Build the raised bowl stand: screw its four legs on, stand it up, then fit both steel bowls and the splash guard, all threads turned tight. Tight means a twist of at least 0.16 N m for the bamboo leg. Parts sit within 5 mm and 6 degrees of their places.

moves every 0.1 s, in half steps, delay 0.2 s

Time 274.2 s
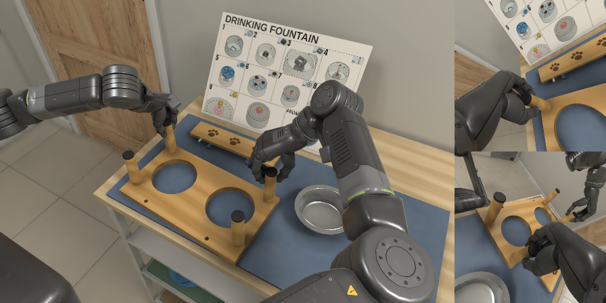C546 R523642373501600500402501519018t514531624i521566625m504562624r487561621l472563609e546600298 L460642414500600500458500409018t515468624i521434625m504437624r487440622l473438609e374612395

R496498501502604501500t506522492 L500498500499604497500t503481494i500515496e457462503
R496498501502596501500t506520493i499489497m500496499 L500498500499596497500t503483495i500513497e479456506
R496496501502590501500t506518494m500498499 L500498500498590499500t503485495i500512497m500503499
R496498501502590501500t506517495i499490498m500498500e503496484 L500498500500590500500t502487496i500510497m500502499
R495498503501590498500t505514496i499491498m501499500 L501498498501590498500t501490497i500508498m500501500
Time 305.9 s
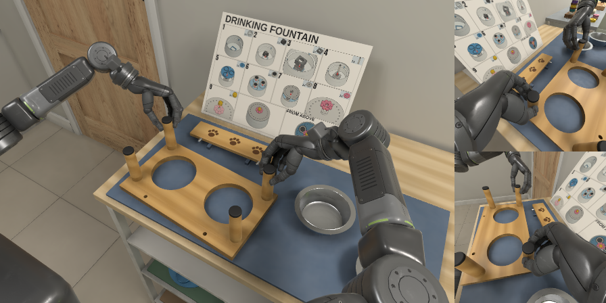C546 R522642375450582473454500589018t515532624i521565625m504565624r487561622l472563609e549605291 L459642419521582447407499462018t515468623i521434625m504435624r488438621l472436610e367623390

R500498494500540500500 L506496496500540500500
R500498494502542501500e519492443 L506496496500542500500
R500498494502542501500 L506496496500542500500t502470487m501506498
R499500496500542500500t508528489i500482494m501488496 L505496497500542500500
R499500496500542500500 L505496497500542500500
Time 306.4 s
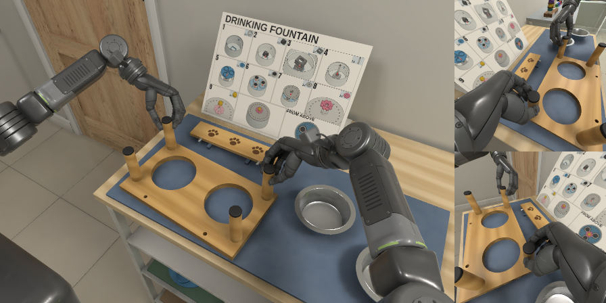C546 R522642374445582487477500597018t512533623i521565625m504566625r487560622l472562609e552604280 L459642419507582443401499486018t517469624i521435625m503437624r488440621l472437610e378619393

R499500496500540500500 L505496497500540500500t499470487m501507498
R499498496502526501500 L503496497500526500500
Rt511526489i497481493m500487494
L496496499t500474489i500513495
Lt501472489i499514495m501510497
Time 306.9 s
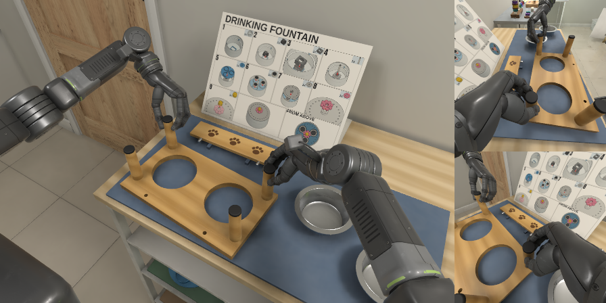C546 R522642374443582505509500600017t510534623i523566626m505567626r487560622l472562609e555601269 L460642419489582443402500519017t516468624i521438625m504435625r488440621l472437610e394611394

Rt512526489i497480492 Lt501471488i499515494m501510496
Lm501511496
Rt513526489 L496496499t500479492i500512496m501509497
Lt499481493i499510496
Lm501509497
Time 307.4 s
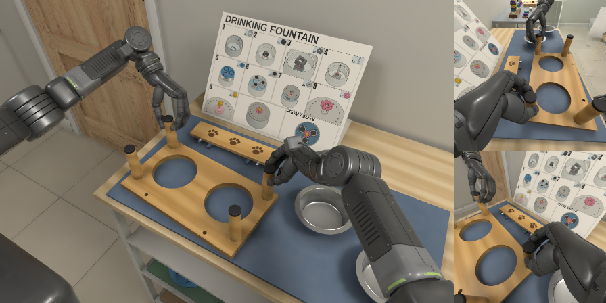C546 R522642374443582506509499600018t511534623i522566626m504567625r487560622l472562609e555601269 L460642419489582444402500520017t516467624i521437625m504434625r488440621l472437610e395611394

Lt500478492i499512496
Rt514526489 L496496499t500480492
Li500512496
R496500499498512499500
R497500497498528499500 Lt500477491i499513495m501511496
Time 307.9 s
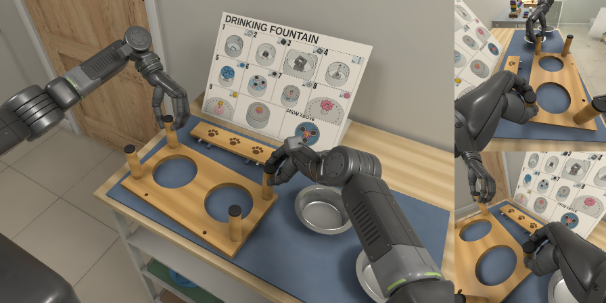C546 R522642374443582506509499600018t512534623i521566626m504567625r487560622l472562609e555601269 L460642419488582444402500520017t515468624i521437625m504434625r488440621l472437610e395611394

R497500495498538499500 Lt501474489i499515495
R496500494500542500500 Lt501472488i499515494m501512495
R494500494499542502500 Lm501512496
R493498496499542502500
R491496497500534500500t511527489i500478492m500492497e501494498
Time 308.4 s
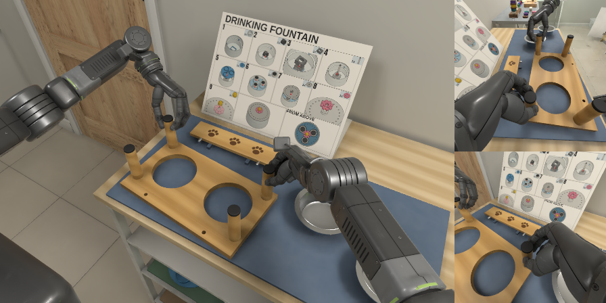C546 R522642374447583520534500594018t515533623i520567626m504565624r487560622l472562609e555599265 L460642419488582444402500519017t515468624i522438624m504434624r488440621l472437610e394611394

hold
hold
Rm500496499
hold
Rt505514496i499488497m500499500 L501496496t501485495i499506498m500506498
R492494504t500499500i500499500m500501500 L501496496t501500500i500499500m500501500
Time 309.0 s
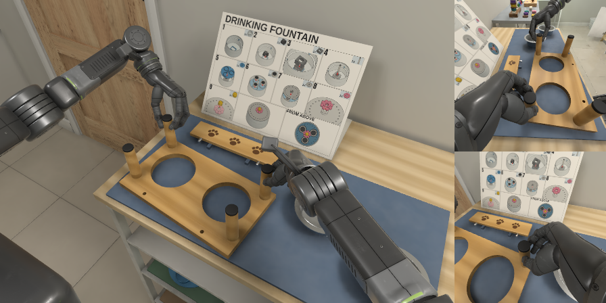C546 R523642373451583529551500586015t517534623i522566626m504560623r487560622l472562609e556597262 L459642419488582444402499520016t514468624i522439624m504434625r488440621l472437610e394611394

Ri500501500r500501500l500501500 L501494496t502501500i500497500m500500499r500499500l500499500
R493492502t500499500i500501500m500502500r500502500l500502500 Lt502501500i500497501m500498500r500498500l500498500
Rt501499500i500502500m500503500r500503500l500503500 L499494497t501501500i500496501m500497500r500497500l500497500
R496492501t501498500i500502500m500503500r500504500l500504500 L498494499t500502499i500497500m500496500r500496500l500496500
R496482501501492498500t501494499i500504499m500506500r500506500l500506500 L498472499504502501500t500506500i500494500m500494500r500493500l500493500
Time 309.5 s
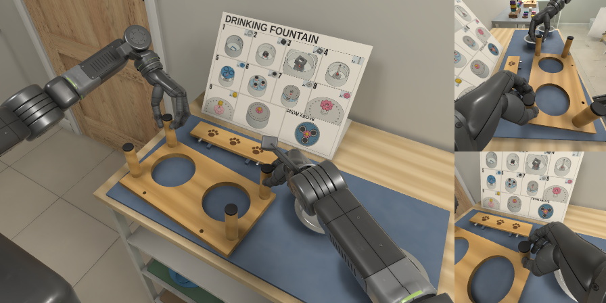C546 R522642374451582529551500586019t516531624i522569626m503561623r487561622l472563609e556597263 L460641419488582444402500520020t515471624i522438624m504433624r488439621l472437610e394611394

R496464501503478492500t500488500i500509499m500512501r500510500l500513500 L499434497508504501500t500512500i500488501m500490500r500486500l500486500
R491452503503468491500t499483501i499513500m500517502r500515500l500516501 L491404497515504501500t500516501i500483502m500485501r500486501l499483500
R482456503504464489500t499481501i499516500m500518502r500520500l500519500 L476398496516504501500t500518501i500481501m500483501r500483500l500482499e474454515
R475466504504462489500t499481501i499517500m501519501r500516500l501514499 L452414499516506501500t500518500i500481500m500482500r500481500l501484497
R470478507504462489500t499486500r500515500l501509498 L423444502518506502500t500514500i499486500m500487500r500484500l501488496
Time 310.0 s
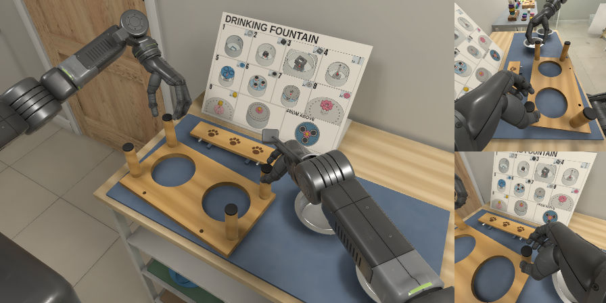C546 R521636374451584523539497592042t516519624i522578625m503575624r487574622l472578609e556595264 L459630419487585449402498522045t515483624i522424626m504421625r487424622l472421610e393606395

R468490508504462489500i500505500l500506498 L399472504518506502500m500494500r500490500e409490508
R466498508504462489500 L391488504516506501500m500499500l500497499e398492502
R461504508504462489500m500501500 L393494504515506501500e398486496
R457512509503464491500 L404498504513506500500e411490489
R454514510505464491500 L430496502508504501500
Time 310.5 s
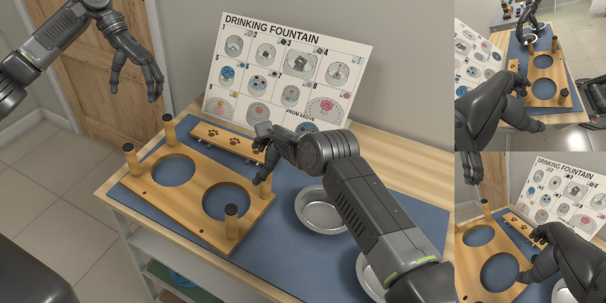C546 R514631375454588510506492600080t515500624i521595626m504594625r487595622l472595607e555594271 L439617420483592464404493526084t514502625i521404626m504403626r487403622l472403606e374600398

R453516509506462489500 L465498499
R453518509504462489500 L492498499500500500500
R453518508504464489500
R455516508504464489500 L501498498
R458516507504462489500e482506547
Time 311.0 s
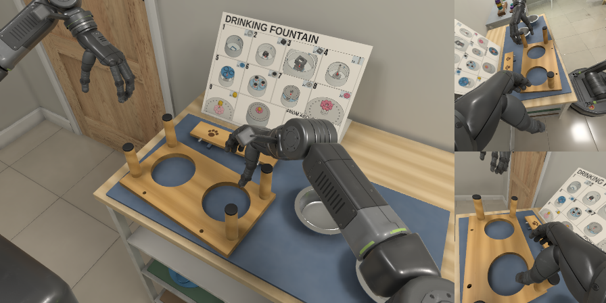C546 R503636378461592498471490595080t515499624i521595626m504594625r487595622l472595607e553598282 L425617421482594470404491528084t514502625i521404626m504403625r487403622l472403606e360599396

R458520507504462489500e480506548
R451526509506464489500e477510551
R444530509503464491500
R447532508504464489500
R451530509504464489500
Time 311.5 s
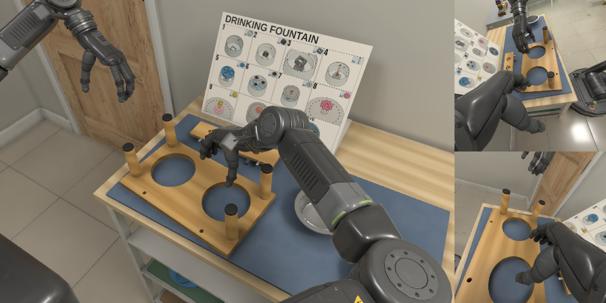C546 R491642380473596491441491580080t515499624i521595626m504594625r487595622l472595607e548600294 L425617421482594470404491528084t514502625i521404626m504403625r487403622l472403606e360599396

R453530508504464489500
R465522505504470493500
R483512501503484497500
hold
hold
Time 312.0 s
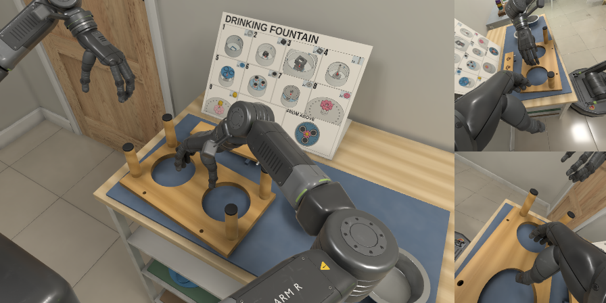C546 R479650383486598487418496557080t515499624i521595626m504594625r487595622l472595607e540604307 L425617421482594470404491528084t514502625i521404626m504403625r487403622l472403606e360599396

R501496496
hold
L501498496
L503498497
hold
hold
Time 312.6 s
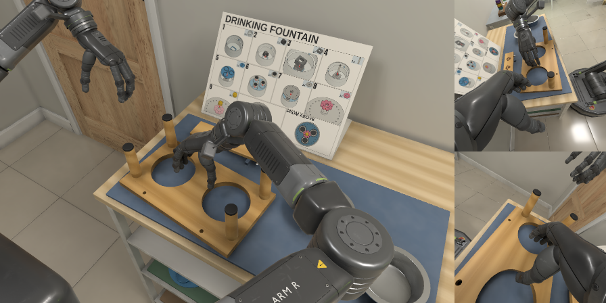C546 R479650383486598487417496556080t515499624i521595626m504594625r487595622l472595607e539605308 L425617421482594470404491528084t514502625i521404626m504403625r487403622l472403606e360599396

hold
R501526498
R503554499500502500500t500503500i500498500m500497500r500498500l500498501
R503558499t500505500i500496500m500495500r500496500l500496502
R503540499t500505500i500496500m500495500e494514500
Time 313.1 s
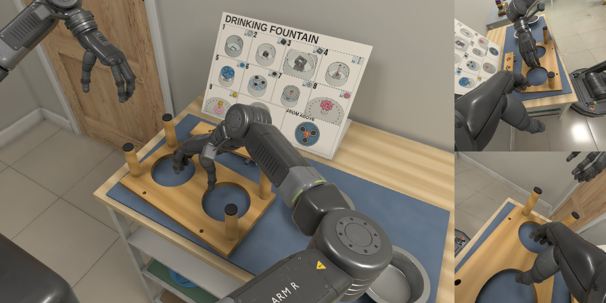C546 R479654383486598487417496556080t515499624i521594626m504594625r487595622l472595607e539605307 L425617421482594470404491528084t514502625i521404626m504403625r487403622l472403606e360599396

R501520496t500505500i500496500m500495500r500496500l501496501
R501506496501500498500t500505500i500496500m500495500r500496500l501494501
Rt500505500i500496500m500495500r500496500l500494501
Rt500505500i500496500m500495500r500496500l500499500
R501502498t500505500i500496500m500495500r500495500
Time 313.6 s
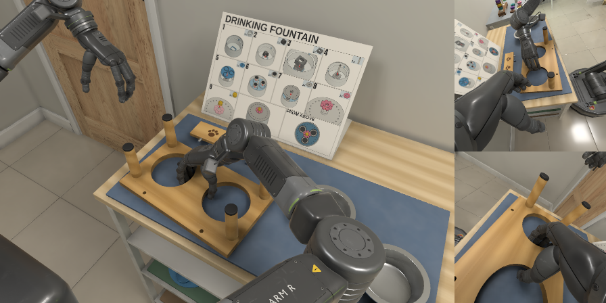C546 R479661383487598487418496557067t515505624i521588626m504586625r487589622l473588609e538609307 L425617421482594470404491528084t514502625i521404626m504403625r487403622l472403606e360599396

Rt500505500i500496500m500495500r500495500
Rt500506500i500496500m500495500r500495500
Ri500495500m500495500r500495500
Rt500506500i500501500m500495500r500495500
Ri500501500m499500500r500500499
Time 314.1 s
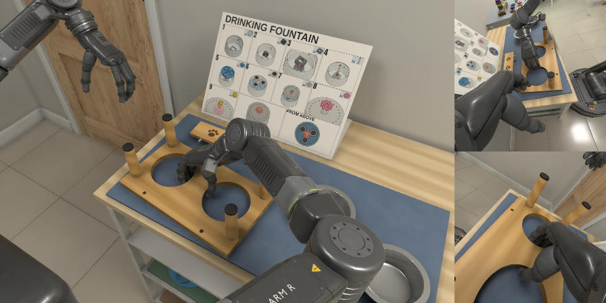C546 R479661383487598487418496557057t515509624i521583626m504579625r487582622l473588609e538609307 L425617421482594470404491528084t514502625i521404626m504403625r487403622l472403606e361599396

Rt500505500
Rt500507500i500496500m500498500r500499500l500499500
Rt501519498i500489499m500493499r500497500l500498501
Rt502531494i500483498m500489498r500495500l500497501
Rt502534492i500482497m500489497r500494499
